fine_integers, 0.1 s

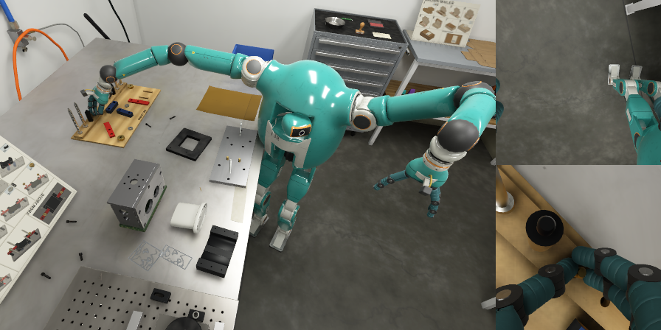R 417 -849 942, 30 -44 -85, -36 -87 32, 0, tips 0 -9 145, 12 3 145, -12 11 147. L 352 435 1193, 1 0 -100, 0 -100 0, 126, tips 0 75 145, 12 -74 147, -12 -74 147. Base. Camera 984 243 1804, -60 -29 -75, -51 86 8
41673,-84859,94217,26514,-4247,5260,0,0,-876,14547,1152,279,14524,-1151,1094,14749,35207,43546,119297,-31367,-9,-82,12610,0,7514,14544,1151,-7407,14654,-1152,-7407,14654,0,0,0

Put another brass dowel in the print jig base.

41668,-84915,94520,26512,-4247,5260,12,0,-386,14358,1151,214,14504,-1151,394,14509,35209,43544,119295,-31366,-9,-80,12610,0,7514,14544,1151,-7407,14654,-1152,-7407,14654,5,7,-2
